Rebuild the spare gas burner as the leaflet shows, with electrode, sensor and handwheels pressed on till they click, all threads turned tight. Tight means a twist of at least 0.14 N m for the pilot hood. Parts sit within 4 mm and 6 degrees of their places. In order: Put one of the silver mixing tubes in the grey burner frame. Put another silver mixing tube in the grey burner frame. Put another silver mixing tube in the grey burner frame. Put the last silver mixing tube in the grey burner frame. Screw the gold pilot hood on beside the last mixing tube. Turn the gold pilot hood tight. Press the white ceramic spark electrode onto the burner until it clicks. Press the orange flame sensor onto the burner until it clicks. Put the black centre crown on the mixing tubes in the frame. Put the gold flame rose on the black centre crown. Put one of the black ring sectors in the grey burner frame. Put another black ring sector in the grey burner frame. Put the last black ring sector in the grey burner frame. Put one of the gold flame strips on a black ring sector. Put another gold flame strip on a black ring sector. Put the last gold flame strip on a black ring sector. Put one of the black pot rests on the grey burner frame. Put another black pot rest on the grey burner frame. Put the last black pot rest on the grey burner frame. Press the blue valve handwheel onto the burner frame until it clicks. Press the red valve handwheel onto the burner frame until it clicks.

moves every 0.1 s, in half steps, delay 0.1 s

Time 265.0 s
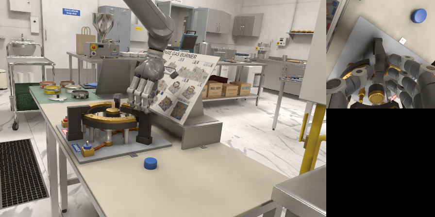C515 R486558482485599497456490411029t500473676i530525678m500525678r470525678e426430450

hold
hold
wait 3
R499502502
hold
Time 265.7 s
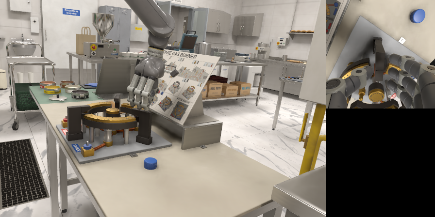C515 R486558482484599497456490411029t500473676i530525678m500525678r470525678e426430450

R500500500
hold
Rt500499500i500501500r500501500
Rt500490504i500514503m500509503r500513503
Rt500469507i500539506m500530506r500540506
Rt500449504i500571495m500551503r500572495
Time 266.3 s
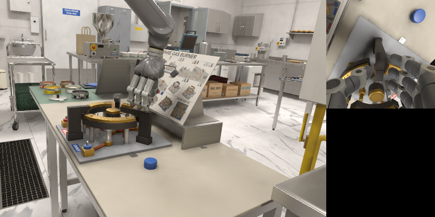C515 R486558482484599497456490411049t500463679i530540682m500535682r470539682e426430450

Rt500445497i500575483m500551497r500575483
Rm500538494r500552481
hold
Rt500490496i500516489r500516489
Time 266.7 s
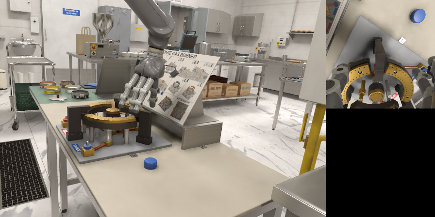C515 R486558482484599497456490411149t500414678i530611668m500586680r470611668e426430450

Ri500512490r500512491
R500496500t500501498m500497499
R500484496t500510499m500488499
R504472486t500511500
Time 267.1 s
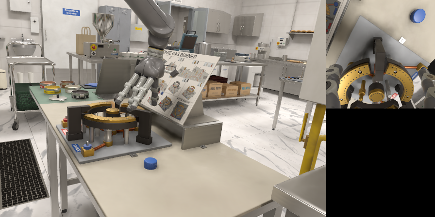C515 R486557482484599497456490411152t500410676i530623658m500588679r470624658e425429450

R511472457501500498500t500511500m500490500
R519482427502498494500t500508500m500489500
R522502407500496493500t500507500m500488500
R524518401498494492500t500506500m500489500
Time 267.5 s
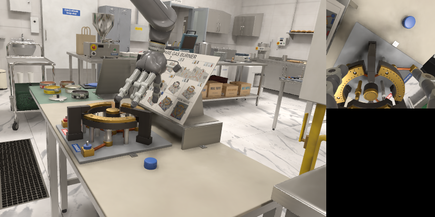C515 R489553470487599498457492410126t500423676i530624657m500572678r470624658e425423443

R526532405499494490500t500506500m500489500
R524542408499496490500t500507499m500488500
R520556418499496490500t500508499m500488500e532508473
R517570430501496491500t500508500m500488500
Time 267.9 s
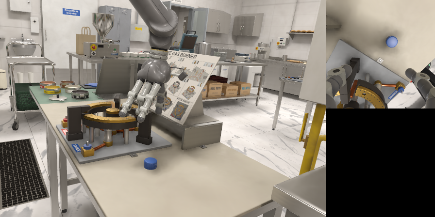C515 R494561449494600497460495408104t500431676i530624657m500558678r470624658e430423436

R511582450500496493500t500509500m500488500
R507584471t500509500m500488500
R501568487t500510500m500489500
R500544496t500510500m500495500
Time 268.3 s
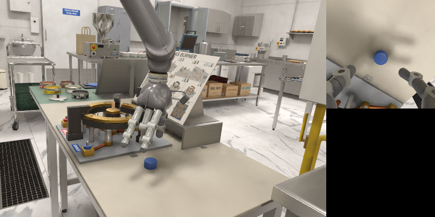C515 R497579439498600497462496408081t500440676i530624657m500544678r470624658e439431436

R501520498t500509500m500496500
R500506500t500510500
R500500500t500511500
Rt500501499m500496499
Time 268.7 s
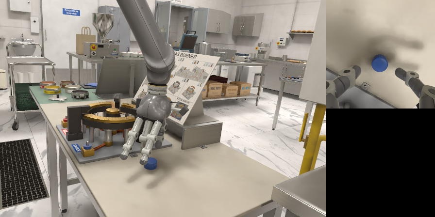C515 R497583439498600497462496408066t500450676i530624657m500539678r470624658e441433436

Rt500508499i500497503m500485497r500499501
R500500500t500505500i500501500m500499500r500501499
R500508500t500505500i500501500m500504501
R500520500t500503500
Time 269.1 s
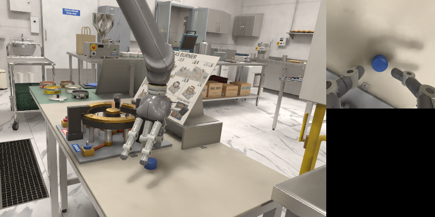C515 R497583439499600497462497408052t500457676i530624657m500532677r470623658e441434436

R498534499r500502498
R497544501m500501500
R499538502
R500526500
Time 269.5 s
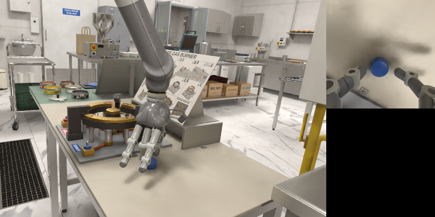C515 R496592439498600497462496408056t500459676i530624658m500538678r470623659e445439437

R500512500
hold
hold
Rt500504500m500496500r500502498
Rt500512500m500488500
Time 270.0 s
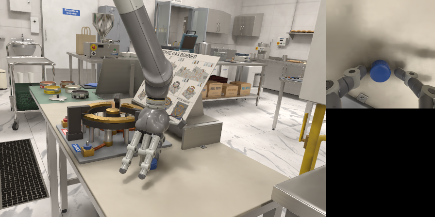C515 R496593439499600497462496408056t500459676i530624658m500538678r470623659e445440438

Rm500488500
Rt500503500i500501499m500495499
Rt500512497i500498502m500481494r500499500
Rt500523492i500495504m500464485r500497503
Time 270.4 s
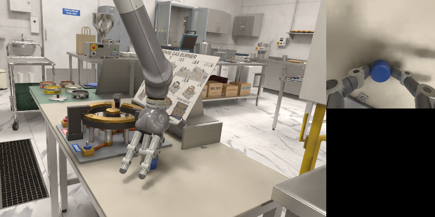C515 R496593439499600497462496408039t500467676i530623658m500529678r470622660e445440438

Rt500532487i500492507m500455477r500494505
Ri500491507m500457478r500493505
R500498500t500532487i500493505m500457478r500493505
R497486501t500531488i500494504m500457479r500494505
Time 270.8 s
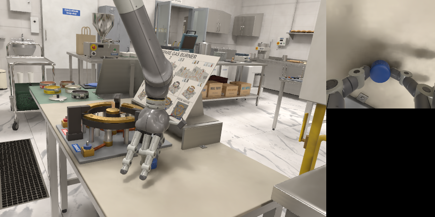C515 R496593439499600497462497408034t500469675i530614666m500526677r470614666e445440438

R487470501500496500500i500494504r500493505
R461460505500484500500t500530488i500494504m500458479r500494504
R431456510500470500500i500494504m500458480r500498501
R411458512500458500500
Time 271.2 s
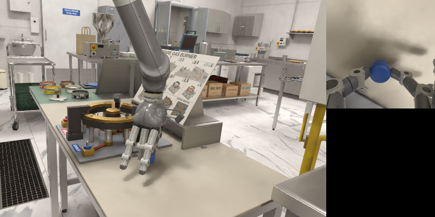C515 R490587440499600497470497405034t500469675i530606671m500526677r470605672e438431436

R403460513500450500500
R401460512499448502500
R401460512499448502500i500501499
R400462514499448502500
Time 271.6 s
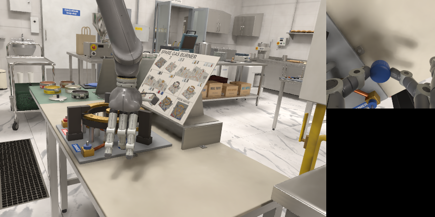C515 R469577443501600497508497400034t500469675i530604673m500526677r470603673e425418433

R401466512499450502500i500500499
R409486512499458502500i500498501
R421508511499470502500i500496502m500459481
R452524507499484502500t500529489i500494503
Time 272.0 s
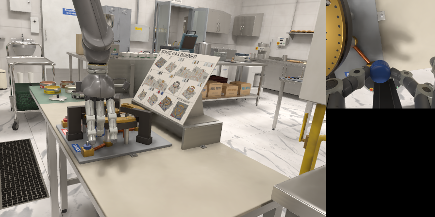C515 R446573446502600497545496411034t500469675i530602673m500526677r470603673e413411433

R483530504
R497520501
R500506500i500497501
hold
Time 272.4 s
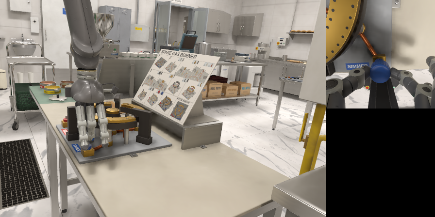C515 R444577447502600497547496412034t500469675i530598675m500526677r470603673e416414435

hold
hold
R500504500499500502500
R500506500
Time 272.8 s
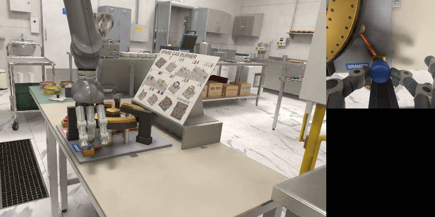C515 R443577447501600496546496412034t500469675i530595676m500526677r470603673e416414436

R500508500
R500510500
R500510500
R500510500
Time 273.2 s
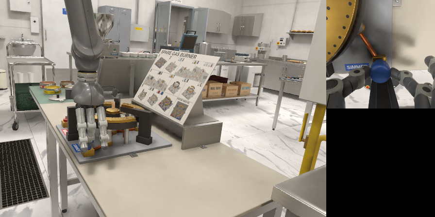C515 R443579447501600496546496411034t500469675i530595676m500526677r470603673e418416437

R500510500
R500508500
R500508500
R500510500
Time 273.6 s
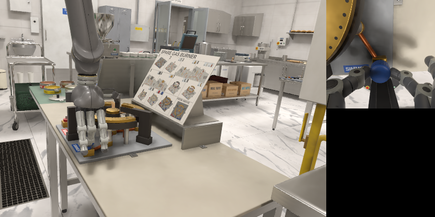C515 R443582447501600496546496412034t500469675i530595676m500526677r470603673e419417438

R500510500
R500510500
R500514500
R500516500
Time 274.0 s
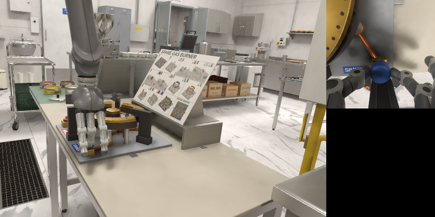C515 R443583447501600497546496412033t500470674i530595676m500527677r470603673e421418438

R500520500t500529489i500499500m500457479
R500522500
R502500501t500530489m500455478
hold
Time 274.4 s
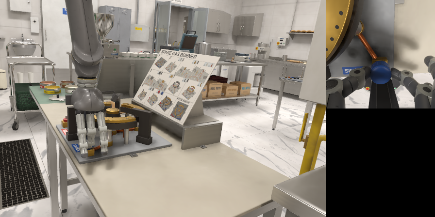C515 R443583447501600496546496412033t500470674i530594676m500527677r470603673e420418439

R500502500
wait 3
R501504498t500526490m500460482
Rt500511497m500482495r500502499
Rt500499500m500500501r500501500
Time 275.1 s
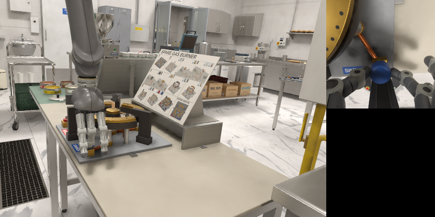C515 R443583447501600496547496412034t500470675i530594676m500527677r470603673e421418439

R500500500t500498500m500502500
R500484500t500497500m500503500
R500462500t500497500m500503500r500499501
R498434506t500492500i500513494m500508500r500509494
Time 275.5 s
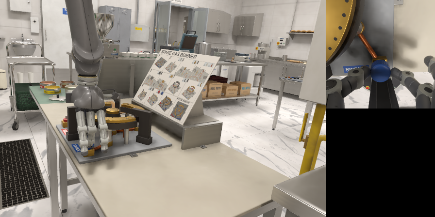C515 R443579447501600496546496412041t500467675i530594676m500531678r470604673e417415437

R497416519500498500500i500520489r500513491
R496414543499490502500t500495501i500517490r500511493
R495424566499482502500t500497501i500516489r500510492
R496444588499470502500i500512491r500508493
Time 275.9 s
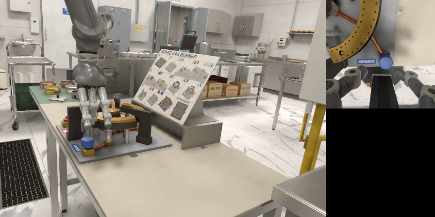C515 R442559458502600497555497417055t500460676i530617663m500538678r470616664e402405430

R493462598499460502500i500510492r500505496
R493476603500456500500r500505495
R492486607500454500500r500505496
R492492607500456500500r500505496
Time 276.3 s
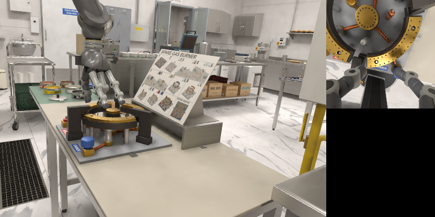C515 R441554482503600497580496440055t500459676i530624657m500538678r470619662e400407435

R492496607500456500500i500501499
R491498606502456501500r500505496
R491498606502456501500
R494496605503456499500
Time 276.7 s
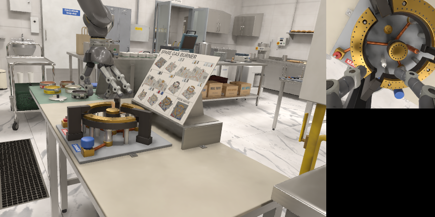C515 R439554503503600497594496467055t500459676i530625657m500538678r470623658e402414445

R494496605503456499500
R491498606502456501500e522538543
R492498607502456501500
R495500607503456499500
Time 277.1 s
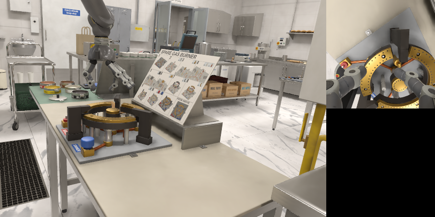C515 R438553527503600499600497502055t500459676i530625657m500538678r470625657e406422456

R492502604503456499500
R492508604503456499500
R494516605502456501500
R493526603502458501500
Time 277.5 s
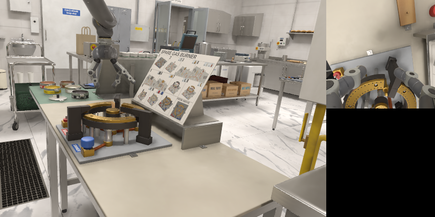C515 R436555554503600500592498540055t500459676i530625657m500538678r470625657e409437468

R492538597503458499500
R494554587503464499500
R496570576503474499500
R497584556503486499500
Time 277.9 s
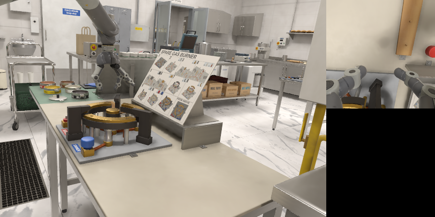C515 R435569572502600501579498561056t500459676i530625657m500538678r470625657e410461481

R498588537
R500570519
R503550507
R502524501
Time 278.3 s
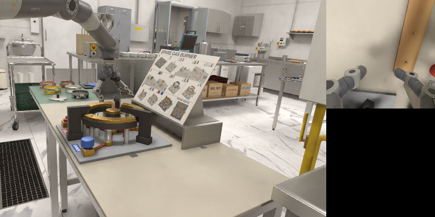C515 R435582576502600501579497561056t500459676i530625657m500538678r470625657e409477486

hold
hold
hold
B501500500
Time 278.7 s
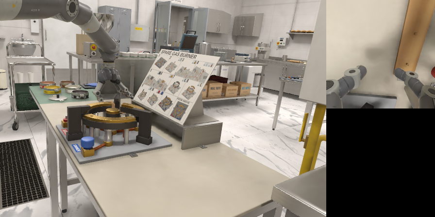C515 R435583576502600502579497561056t500459676i530625657m500538678r470625657e409477486

B508500500
B521500500
B535500500
B547500500
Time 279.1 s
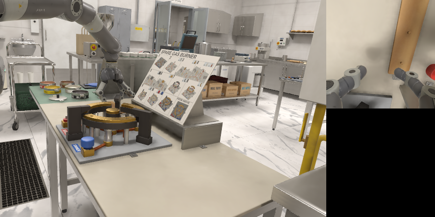C515 R442582580503600502579496561056t500459676i530625657m500538678r470625657e417476490

B554500500
B556500500
B553500500
B547500500
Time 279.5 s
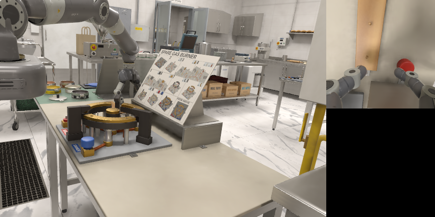C515 R466583593502600502579497561056t500459676i530625657m500538678r470625657e438477502

B537500500
B523500500
B509500500
hold
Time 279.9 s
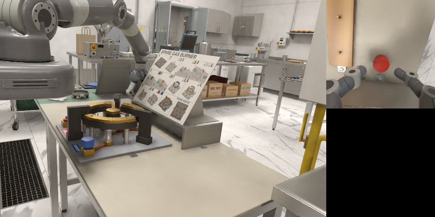C515 R473583597502600502579497561056t500459676i530625657m500538678r470625657e448477507

hold
hold
hold
hold
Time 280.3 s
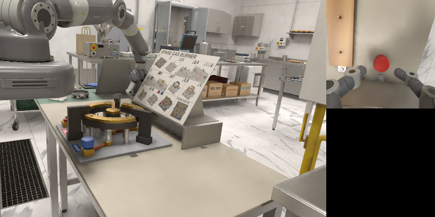C515 R473583597502600502579497561056t500459676i530625657m500538678r470625657e447477507

R500500500
R502510501
R503522499
R503534502
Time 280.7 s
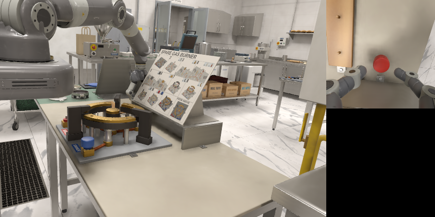C515 R473586597502600502579497561056t500459676i530625657m500538678r470625657e447479507

R503542502
R502538501
R500526500
hold
